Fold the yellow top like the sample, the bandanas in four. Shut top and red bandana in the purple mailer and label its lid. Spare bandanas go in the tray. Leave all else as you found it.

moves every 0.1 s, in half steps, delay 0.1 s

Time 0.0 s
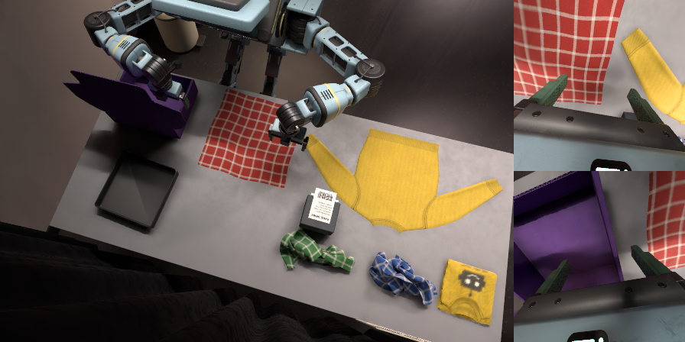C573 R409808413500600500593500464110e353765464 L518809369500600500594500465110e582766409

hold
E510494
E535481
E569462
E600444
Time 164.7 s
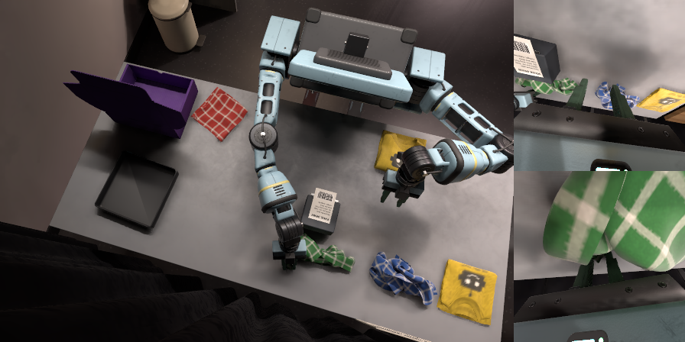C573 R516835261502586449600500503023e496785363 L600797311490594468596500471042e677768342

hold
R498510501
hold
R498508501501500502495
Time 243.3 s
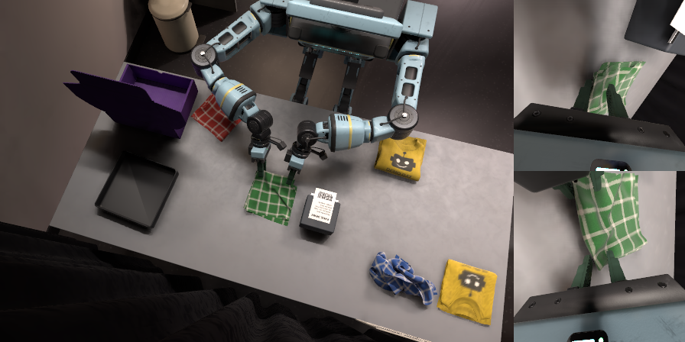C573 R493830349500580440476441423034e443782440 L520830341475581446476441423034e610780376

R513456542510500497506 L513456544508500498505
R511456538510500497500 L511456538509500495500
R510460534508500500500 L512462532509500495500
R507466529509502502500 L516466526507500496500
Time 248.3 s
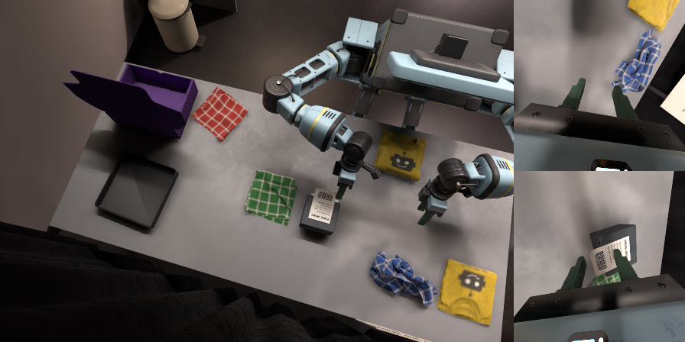C573 R561806322488591460474458413050e508764395 L628806299488591460474458413050e709765325

B511530500
B510527500
B509525500
B509522500
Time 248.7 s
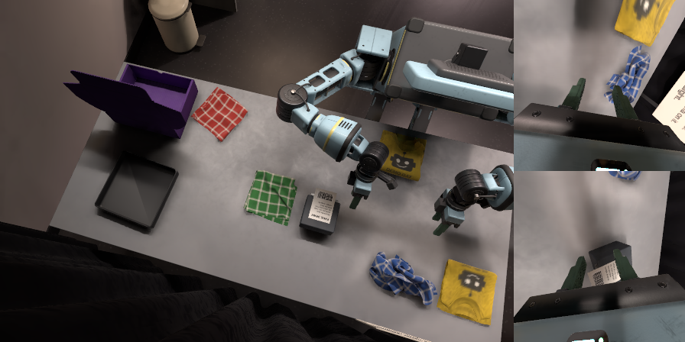C573 R572806314488591460474458413050e519764386 L639806291488591460474458413050e720765317

B508519500
B506516500
B505513500
B504510500
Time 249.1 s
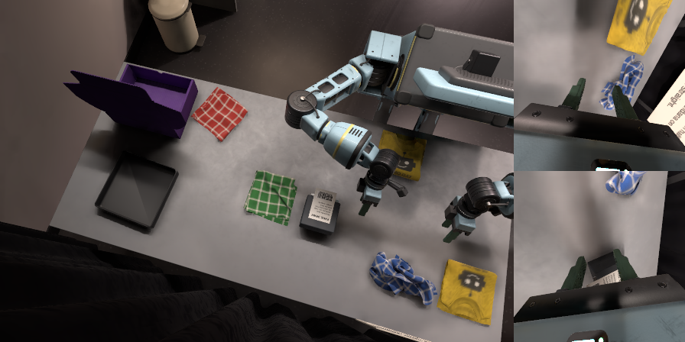C573 R579806308488591460474458413050e526764381 L646806286488591460474458413050e728765311

B503507500
B501504500
hold
hold
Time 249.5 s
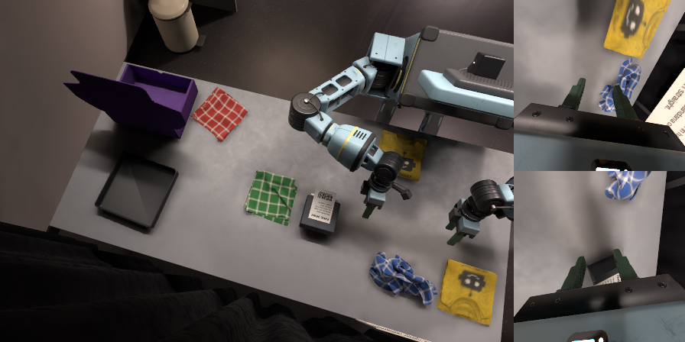C573 R581806307488591460474458413050e529764379 L648806284488591460474458413050e730765309

hold
hold
hold
hold
hold
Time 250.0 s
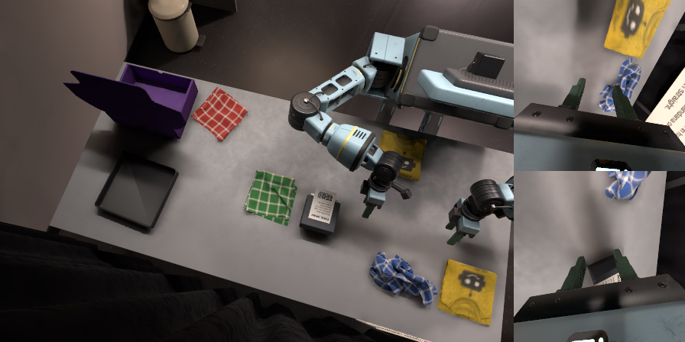C573 R581806307488591460474458413050e529764379 L648805284488591460474458413050e730765309

R499498498499504498500 L499500498
R501498498498508494500 L499500496501498502500
R503496495497512490500 L498500494502496501500
R504496493497518489497 L500500494502496501500
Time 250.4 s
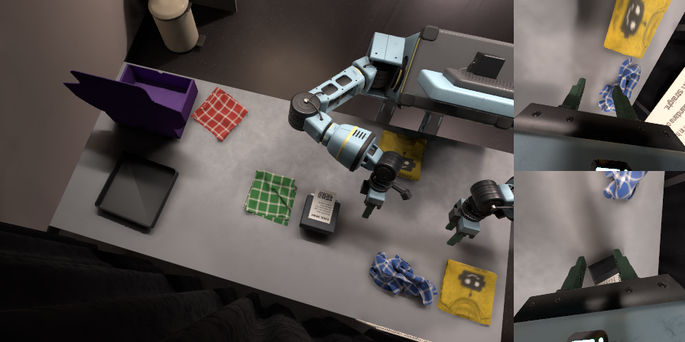C573 R581805307489591459469458415050e529764379 L648805284488591460475458413050e730765309

R503496491495522485500 L500502492503496503500
R505496490495524483500 L498502488504494505497
R505494490495526483500 L498502486503492503500
R507494488492528481500 L496502487503494503500
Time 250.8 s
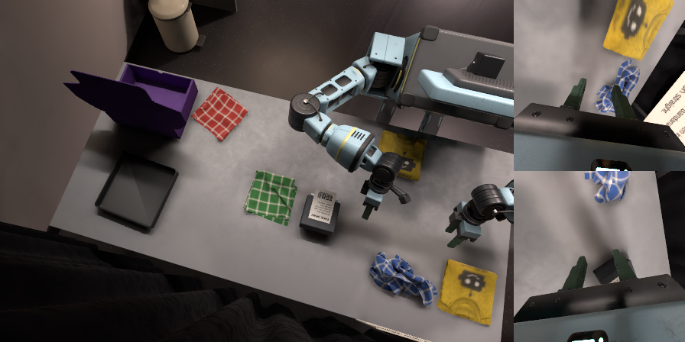C573 R582804305492590458451460423047e529765378 L648806281487591462480460411047e730766309

R507496488492528481500 L498504486505494503500
R507496488494528481497 L498504486506494505500
R507498488494528481500 L497504484504492505500
R507498489494528481497 L497502484503492503500
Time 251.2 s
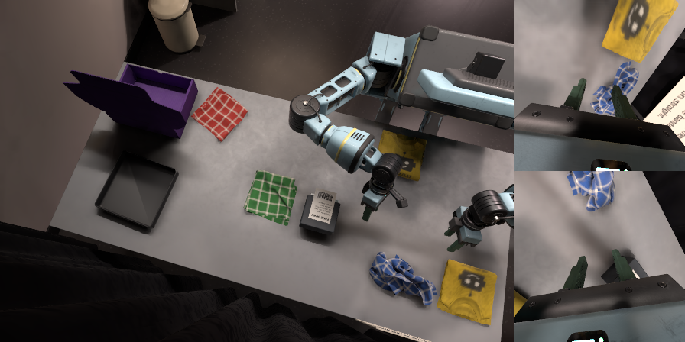C573 R583803302495589455430465438044e529766378 L647806278486592464485462409047e729767309

R507498489494528481500 L497502484503494503500
R507498488494528481500e500500500 L497504482503494503500
R509500487495528483500 L497506482503494503500
R509500487493526483500 L497506482506494505500
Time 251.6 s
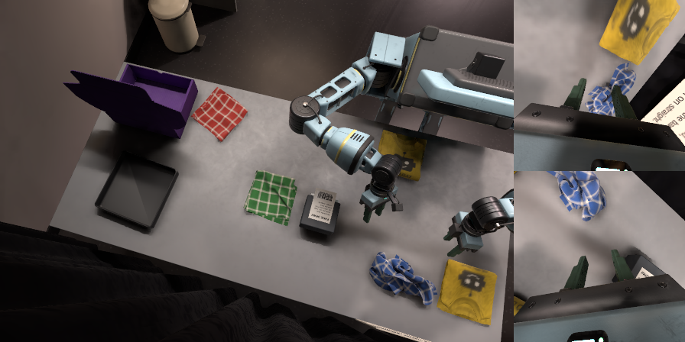C573 R585803299498587452414474456043e529767377 L646807275486593466491464407047e728768308

R509500487494526481497 L497504482506492505500
R509500487494526479500 L497504482505492503497
R511500488495526476500 L496504480505492503500
R511502488495524476500 L496506478507492504500
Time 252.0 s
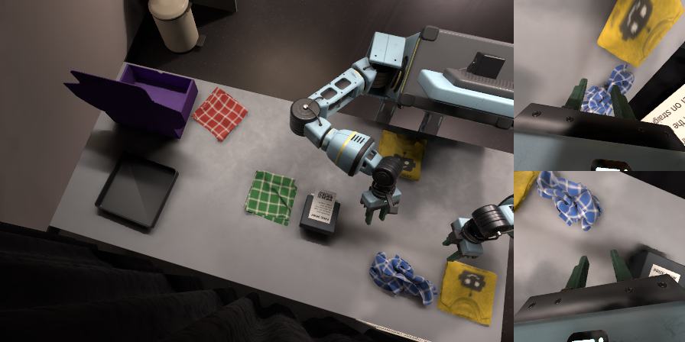C573 R587803297501585448404486475040e530769376 L646808271485594469497468405044e727769308

R511504486495524476500 L495508476507492504500
R512506486495524476500 L497510476507490504500
R512506486495524476497 L497510476507490504500
R512508486495524476500 L496508474507492502497
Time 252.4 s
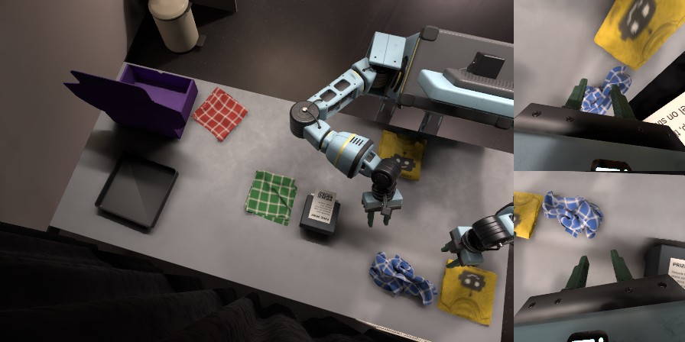C573 R589804294506583444400503493040e530772375 L645810266485595473504473404044e724771308

R512508486495524476500 L494508473507492502497
R512510486495524476500 L494510475507490504500
R512508486495524476500e501512498 L494512475507490504500e485500500
R512510486495524476500e501512498 L496512474507492504500
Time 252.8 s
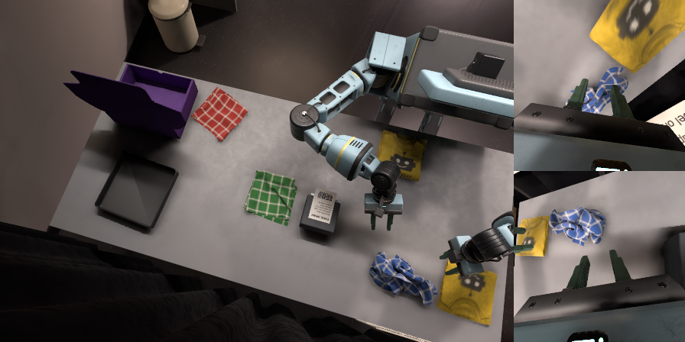C573 R592806291510579440403520511037e530776375 L644812260484596478511479403041e720772307

R512508486495524476497 L497510476505492503500
R512508486495524476500 L498512480507490502500
R511508488495524476500 L496512480507490504500
R509510489495522476500 L497510482507492504500
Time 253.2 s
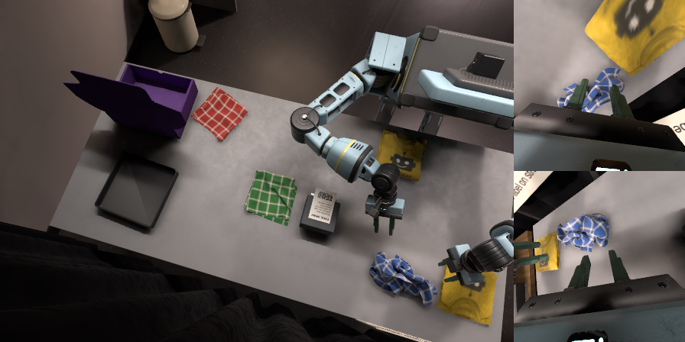C573 R594808287512575435411538527034e531779374 L643815255483597482518485403041e716773307

R507510488494522475500 L497510482506492500500
R507508488494520475500 L495510485504492499500
R507508488494520475500 L495512485504494499500
R507508488494520473497 L497512484506494498497
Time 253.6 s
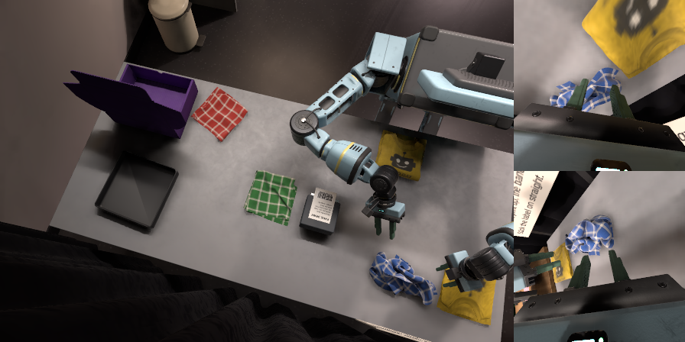C573 R596810285515570430426554539034e531784374 L643817251483597485524489404041e711774307

R507508488494520473500e499522504 L498512486506494498500
R505510488494520473500 L498512486504492499500
R507510488494520473500 L498512486504492499500
R507510488494520473500 L498512488506494498500
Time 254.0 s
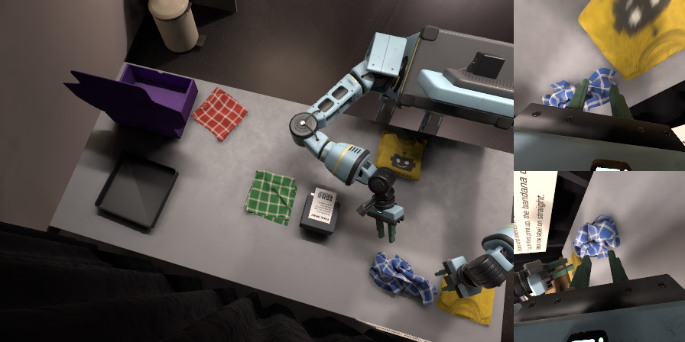C573 R597812282517563424445570546031e531790374 L642819248485598488529493405038e706775308

R505510488494520473500 L498512488506494500500
R505510488496520474500 L497514489504492501500
R505510488496520474500 L497514490504492499500
R503510491494518475500e507526502 L499512490504494499500
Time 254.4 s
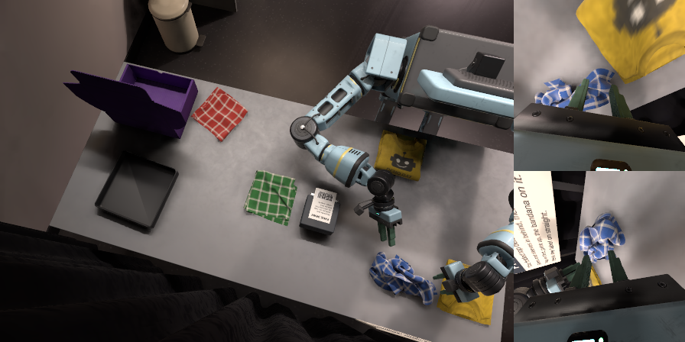C573 R599814279517557420468580550031e533797374 L642822246486599491534497406038e700776309

R502508491495516476500 L500510492504496499500
R502506493496514480500 L499508496504496499497
R503506495496510487500 L499506498504496499497
R501504496498508492500 L499504498
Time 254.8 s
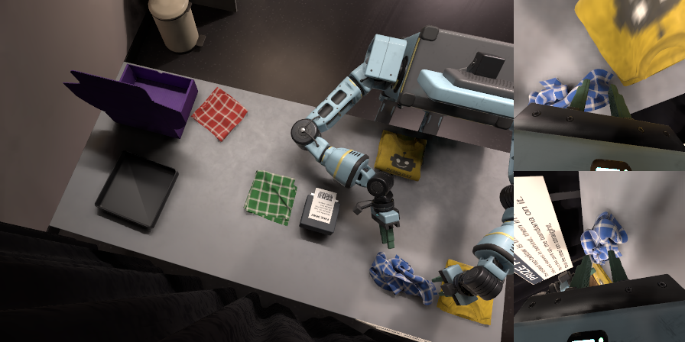C573 R599816278517551416487586550031e534803375 L642824244487599494537499407035e693776310

R499502498499504496500 L499502498500498500500
hold
hold
hold
R499502496500500500497
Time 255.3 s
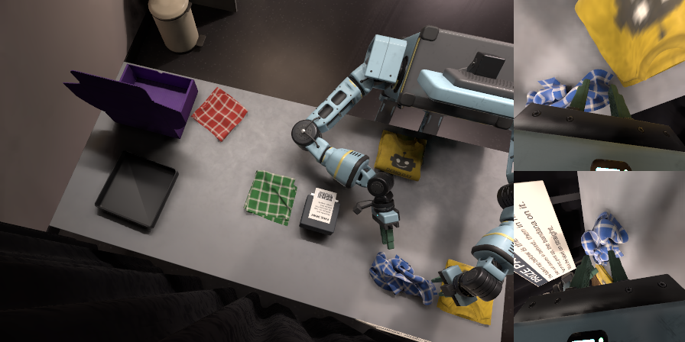C573 R599816277516550415491587549031e535805375 L642825244487599494538500408035e691776311

R499506490500500500495
R497510484
R497512482
R498512480
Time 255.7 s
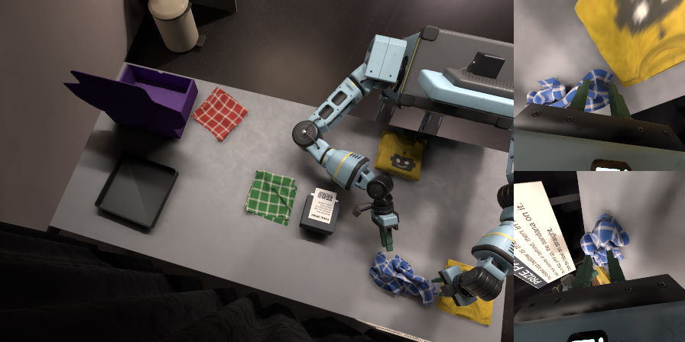C573 R598818275516550415491587549026e535805375 L642825244487599494538500408035e692776311

R499514477500500500495
R499514477
R500514479e508500491
R503514480e509498489
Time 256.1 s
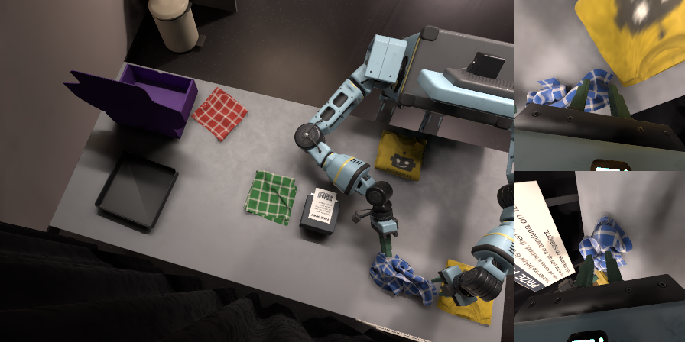C573 R598821270516550415491587549021e538806373 L642825244487599494538500408035e692776311

R503512480
R502510485
R503506489
R503502495
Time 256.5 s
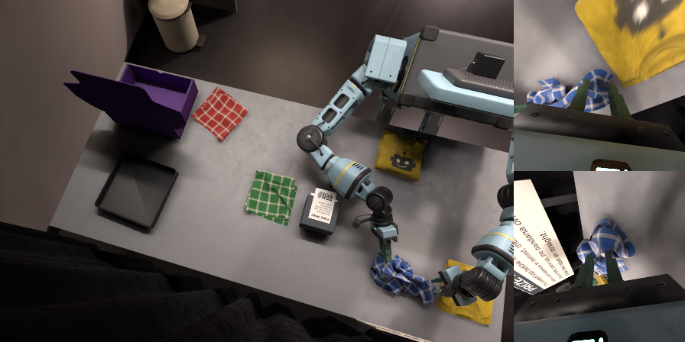C573 R599823266516550415491587549021e540807371 L642825244487599494538500408035e692776311

hold
hold
R499502496
R500504492
R501506489499502498500
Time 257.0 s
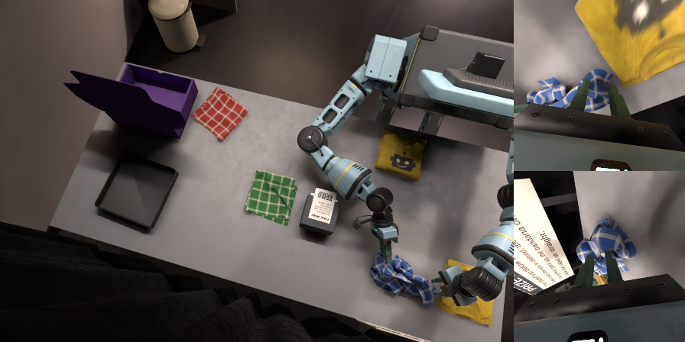C573 R599823266516550415491587549021e540807370 L642825244487599494538500408035e692776311

R501508489
R500508487
R500508485
R501506489
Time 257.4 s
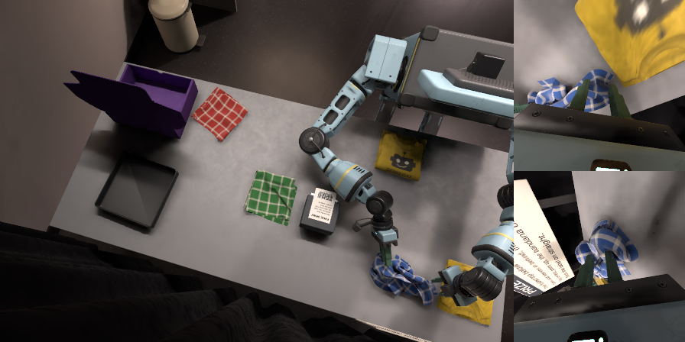C573 R599825263515550415492587549021e542808369 L642825244487599494538500408035e692776311

R500504492
hold
hold
R500500500
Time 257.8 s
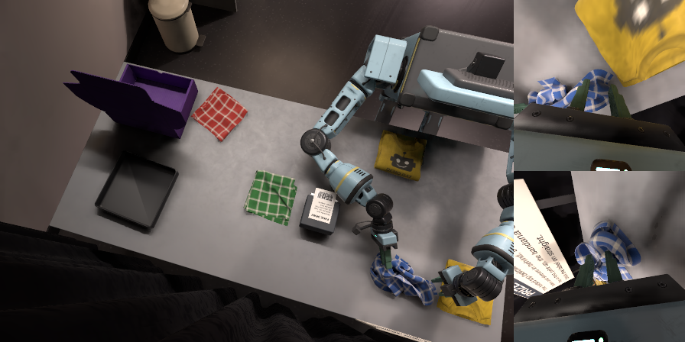C573 R599826261516550415492587549021e543808368 L642825244487599494538500408035e692776311

hold
R500500500500500500497
R499500496
R498500492500500500496
R497498490
R499496490501498502486
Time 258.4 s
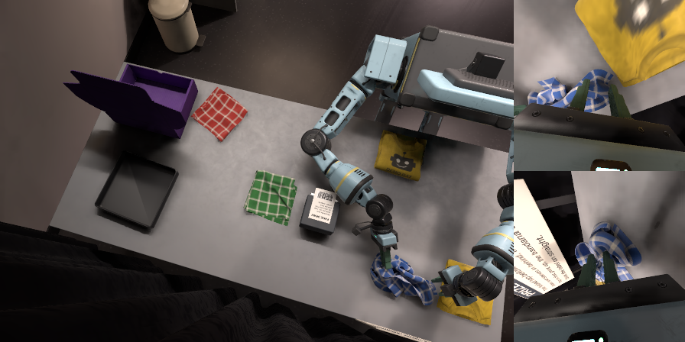C573 R599826261516550415492587549014e543808368 L642825244487599494538500408035e692776311

R502494491
R502496493
hold
hold
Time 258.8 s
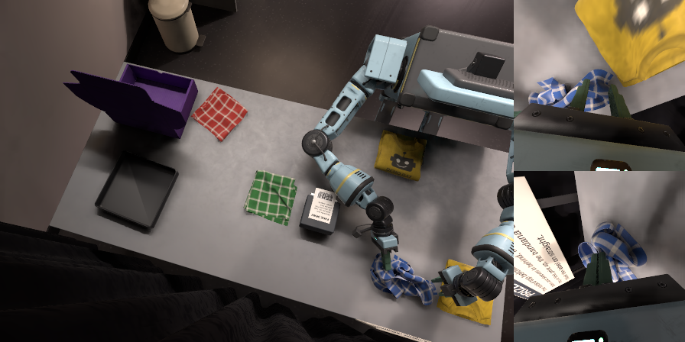C573 R599825259516550415491587549001e544807367 L642825244487599494538500408035e692776311

R500498500
hold
hold
hold
L499512498500496500500
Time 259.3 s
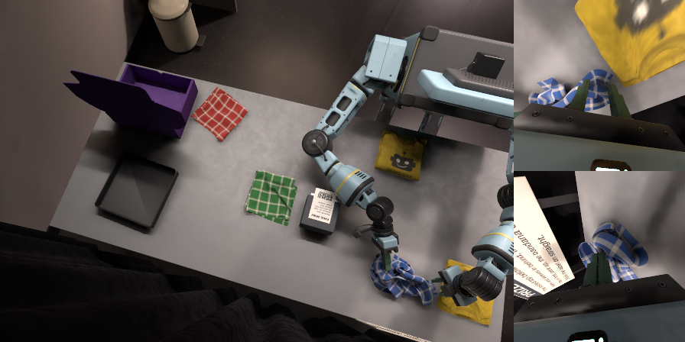C573 R599825259516550415491587549001e544807367 L642825244487599494538500408035e692776311

L498522499501494498500
L498532499501492498500
L498534499501490498500
L499534496501488498500
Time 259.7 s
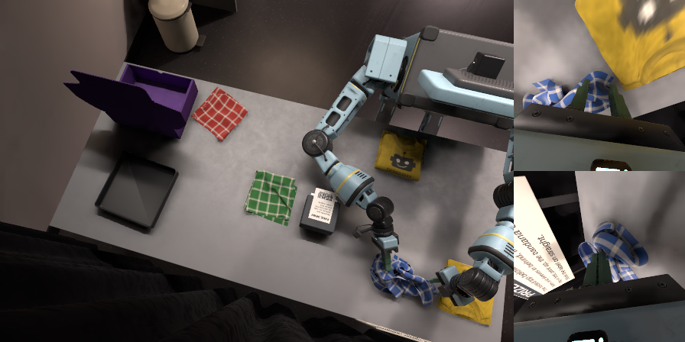C573 R599825259516550415491587549001e544807367 L641829244488599494542500409035e689778311

L498526499499492498500
L498514501500496500500
hold
L500500500
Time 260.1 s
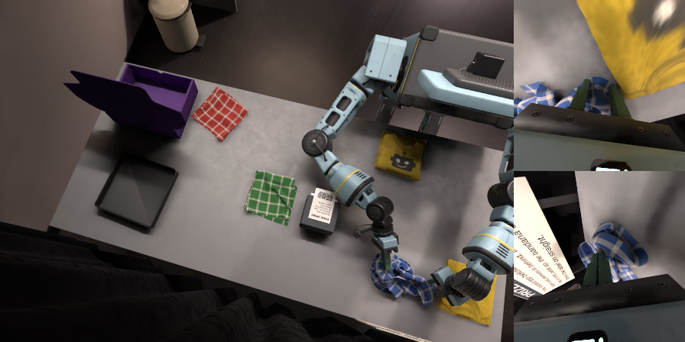C573 R599825259516550415491587549001e544807367 L641834243490599494547500412035e687781312

hold
L500502500
L499508498
L498514499
L498516499
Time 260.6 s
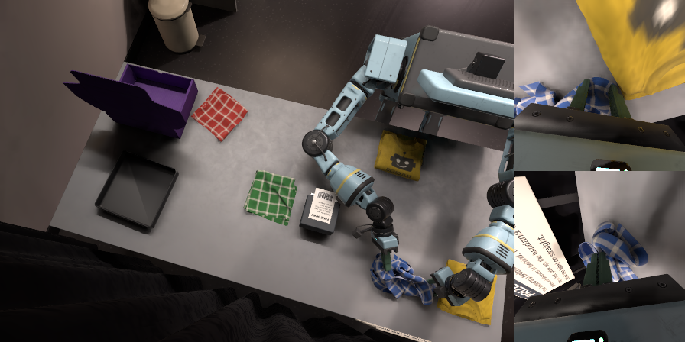C573 R599825259516550415491587549001e544807367 L641835243489599494548500412035e686781313

L498516501
hold
L500512500
L500510500
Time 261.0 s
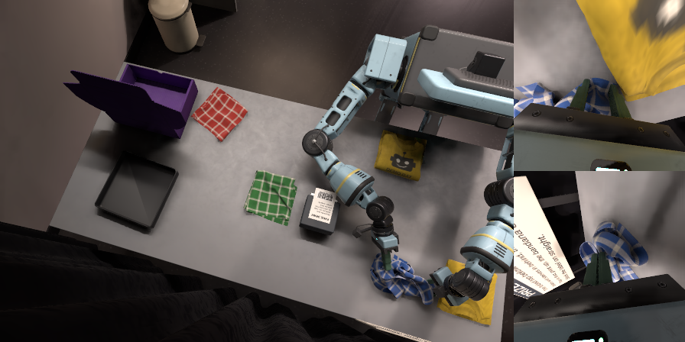C573 R599824259516550415491587549001e544807367 L641836243490599493548499412035e685781313

hold
L500508500
L500508500502500499496
hold
